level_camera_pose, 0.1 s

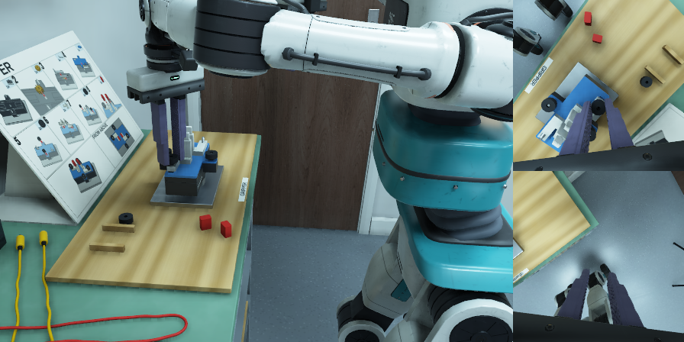R 101 260 1077, 0 100 0, 74 0 67, 31. L -149 362 772, -1 100 0, -71 0 -70, 23. Base. Camera 469, 1 45 89, 100 -3 0
R525565519500600500574500567031 L463591443499600500429500430023 B500500500

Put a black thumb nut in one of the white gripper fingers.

L463591443499600500429499430038
